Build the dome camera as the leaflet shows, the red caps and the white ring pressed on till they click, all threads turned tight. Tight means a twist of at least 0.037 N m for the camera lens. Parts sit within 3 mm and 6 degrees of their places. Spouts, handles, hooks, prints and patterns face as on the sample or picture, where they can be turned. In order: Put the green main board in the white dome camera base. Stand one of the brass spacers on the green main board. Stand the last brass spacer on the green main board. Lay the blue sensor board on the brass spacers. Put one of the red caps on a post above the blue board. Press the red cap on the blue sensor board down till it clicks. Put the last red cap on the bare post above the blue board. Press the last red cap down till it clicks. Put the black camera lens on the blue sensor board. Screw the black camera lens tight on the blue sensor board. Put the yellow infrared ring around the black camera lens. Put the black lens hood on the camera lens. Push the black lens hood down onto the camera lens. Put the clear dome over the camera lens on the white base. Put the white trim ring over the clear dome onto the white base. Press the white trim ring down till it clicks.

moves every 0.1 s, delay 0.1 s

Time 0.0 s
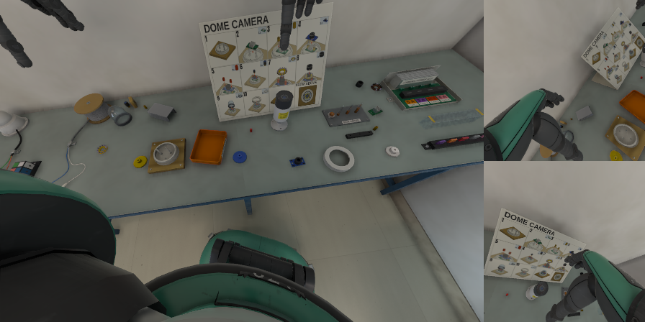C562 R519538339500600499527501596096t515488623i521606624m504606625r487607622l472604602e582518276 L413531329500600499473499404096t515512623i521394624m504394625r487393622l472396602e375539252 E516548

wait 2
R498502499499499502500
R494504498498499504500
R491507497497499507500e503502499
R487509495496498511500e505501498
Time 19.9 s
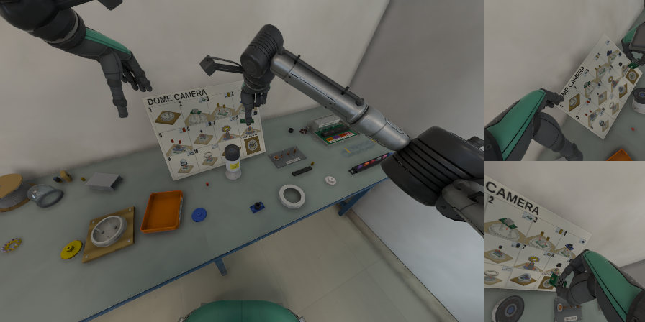C547 R504569359500600499499501600005t515533625i516562625m506544566r490542559l478541553e573546290 L440543335500600500501500400096t515512623i521394624m504394625r487393622l472396602e384534260 E500532

B500500501
B500500509
B500500523
Rt502505498 B500500540
R499499499501501500500 B500500553
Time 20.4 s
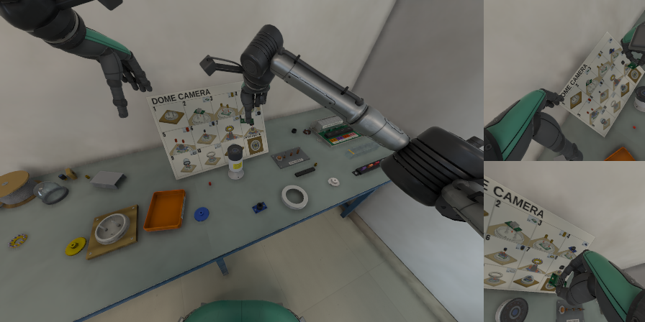C547 R504569359500600499499501600005t515533625i516562625m506544566r490542559l478541553e571546291 L440543335500600500501500400096t515512623i521394624m504394625r487393622l472396602e383534258 E500532

B500500563
R500500499500500500500 B500500568
B500500569
B500500565
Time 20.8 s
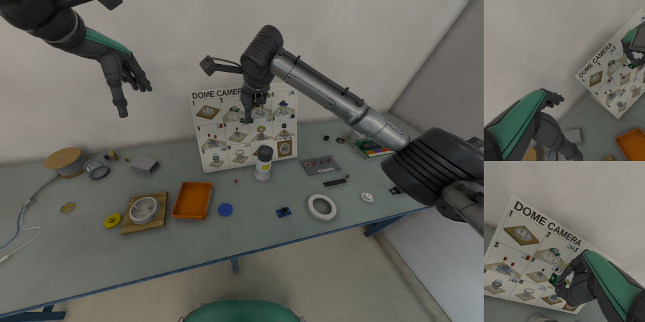C547 R505569359500600500499500600005t517533624i516562625m506544566r490542559l478541553e571546291 L440543335500600500501500400096t515512623i521394624m504394625r487393622l472396602e383534257 E500532

R500499500 B500500556
B500500544
B500500528
Rt499505499 B500500512
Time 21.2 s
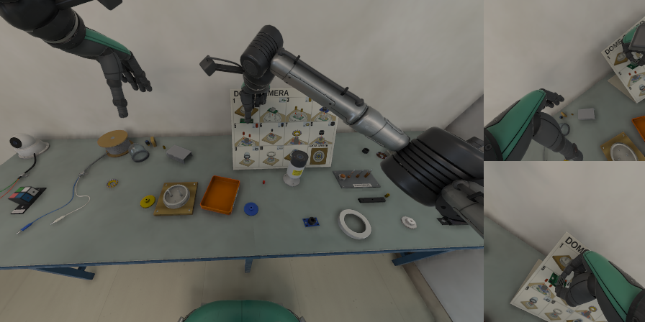C547 R505569359500600500499500600005t517533624i516562625m506544566r490542559l478541553e573546290 L440543335500600500501500400096t515512623i521394624m504394625r487393622l472396602e384534260 E500532

hold
hold
hold
hold
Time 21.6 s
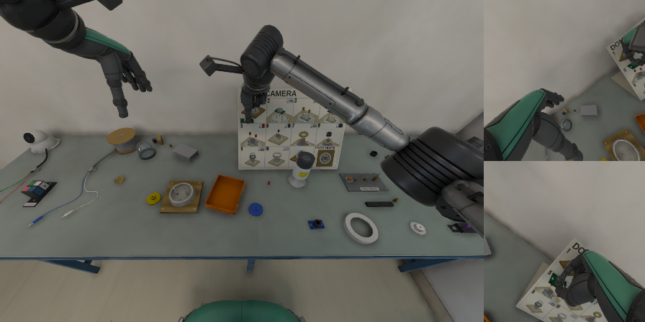C547 R505569359500600500499500600005t516533624i516562625m506544566r490542559l478541553e573546290 L440543335500600500501500400096t515512623i521394624m504394625r487393622l472396602e384534260 E500532

hold
Li499500500m500507500r500502500
Li497500500m500533494r500520501l501508504
Li495500500m501556473r501552487l503537506
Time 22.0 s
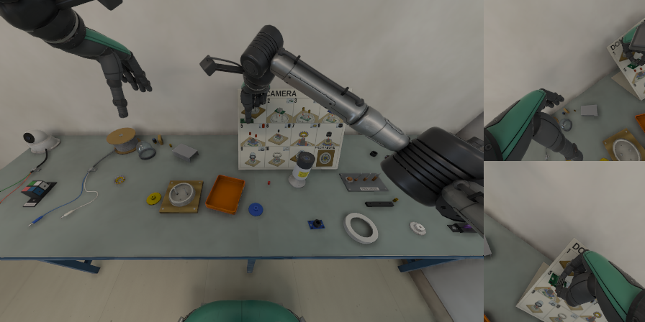C547 R504569359500600500499500600005t516533624i516562625m506544566r490542559l478541553e573546290 L440543335500600500501500400096t515512623i521394624m504398625r487395622l472396602e384534260 E500532

Li495500500m502552457r502563458l507561486
Lm502529460r502543447l506555457
Lm501509477r502516459l505528453
Lm501503491r501502485l501504471
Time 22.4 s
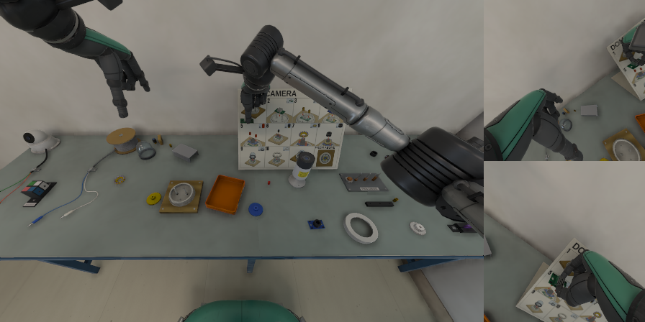C547 R505569359500600500499500600005t516533624i516562625m506544566r490542559l478541553e573546290 L440543335500600500501500400072t515512623i515395624m506456582r489460577l479461578e384534260 E500532

Lm500500494r500500498l500499491
Lr500500498l500499497
Lr500500498l500500498
Lr500500498
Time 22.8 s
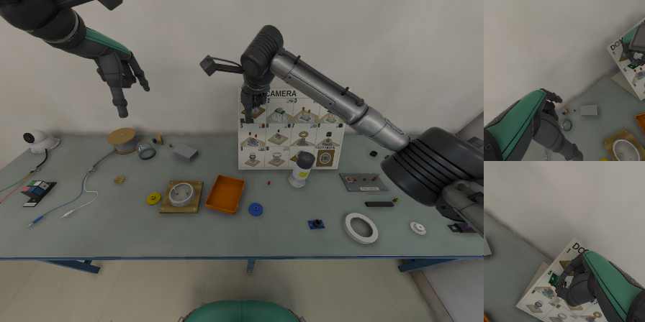C547 R505569359500600500499500600005t516533624i516562625m506544566r490542559l478541553e573546290 L440543335500600500501500400072t515512623i515395624m506456574r490460568l479461560e384534260 E500532

R499501498 L499503502t500496501i500510502r500499498
R497506494 L497510507t500490502i500516502
R495513490 L494520513t500489501i500516501
R491520485 L491531520t500487500i500512500
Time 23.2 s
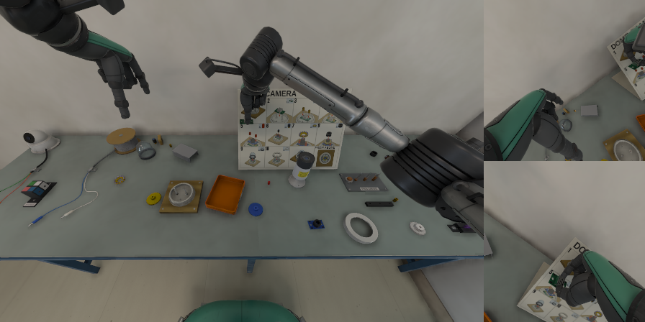C547 R504571357500600500499500600005t516533624i516562625m506544566r490542559l478541553e574548289 L439546338500600500501500400059t515506625i515407626m506456574r490460566l479461559e384536260 E500532

R489523481 L489538525t500490500i500511500
R489523480 L487542527t500489500i500512500
R491520483500501500500 L487543528t500488500i500512500
R493515488 L488543528t500489500i500512500
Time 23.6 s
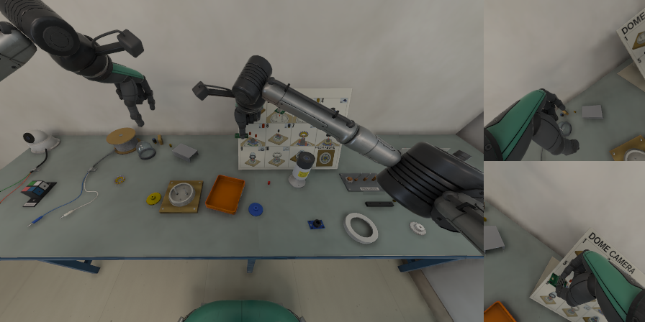C547 R499580349500600500499500600005t516533624i516562625m506544566r490542559l478541553e574554287 L434562348500600499501499400039t515492625i515422626m506456574r490459566l479461559e385542260 E500532

R496509492 L488543528t500490500i500505500
L487543528t500491500i500505500e507511506
R500501499 L488544528t500491500e509510508
L488543528t500494499i501511498r500500499
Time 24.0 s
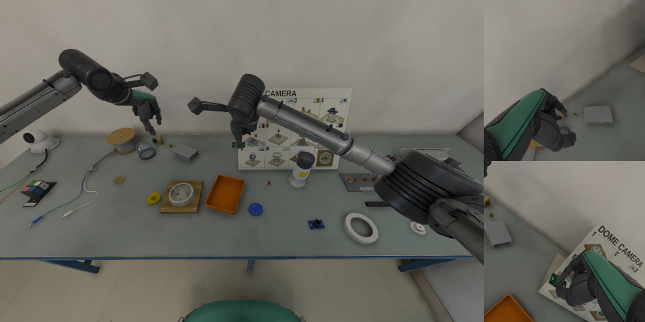C547 R498584347500600500500500600005t516533624i516562625m506544566r490542559l478541553e574555287 L429581360500600499501499400022t515480625i515430626m506456574r490459566l479461559e389547263 E500532

L488543527t500500499i500501500r500501500
L488540526t500498500i500502500
L490535522i499496501
L493525516
